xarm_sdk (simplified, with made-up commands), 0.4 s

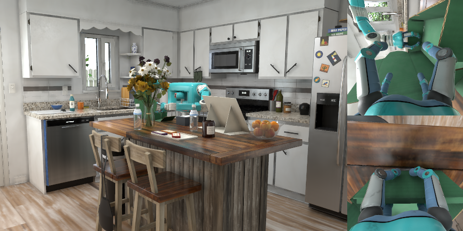R 467 -133 961, 1 -1 -100, -71 71 -2, 29, tips 0 -21 123, 21 0 123, 0 21 123, -22 0 123. L 464 79 1050, -1 -99 -12, -68 9 -73, 93, tips 0 53 123, 53 0 123, 0 -53 123, -53 0 123. Base. Camera 2311 2411 1340, -65 -75 -12, -75 66 0
right.set_servo_cartesian([467.1, -132.7, 961.3, -179.1, -0.3, -135.1])
right.set_gripper_position(197)
right.move_thumb(0.0, -21.2, 123.2)
right.move_index(21.1, 0.0, 123.4)
right.move_middle(0.0, 21.5, 123.0)
right.move_ring(-22.1, 0.0, 123.3)
left.set_servo_cartesian([463.7, 78.9, 1050.2, -99.2, -42.7, -174.3])
left.set_gripper_position(626)
left.move_thumb(0.0, 53.4, 123.2)
left.move_index(53.0, 0.0, 122.9)
left.move_middle(0.0, -52.8, 123.1)
left.move_ring(-53.0, 0.0, 123.2)
base.move(0.0, 0.0, 0.0)

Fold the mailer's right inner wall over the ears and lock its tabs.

right.set_servo_cartesian([470.0, -132.5, 960.2, -179.2, -0.4, -135.1])
right.set_gripper_position(194)
right.move_thumb(0.0, -20.6, 123.2)
right.move_index(21.4, 0.0, 123.5)
right.move_middle(0.0, 20.7, 122.8)
right.move_ring(-20.7, 0.0, 122.7)
left.set_servo_cartesian([465.7, 80.3, 1042.3, -99.1, -44.5, -174.3])
left.set_gripper_position(663)
left.move_thumb(0.0, 59.3, 123.3)
left.move_index(59.0, 0.0, 123.0)
left.move_middle(0.0, -58.8, 123.1)
left.move_ring(-79.3, 0.0, 115.9)
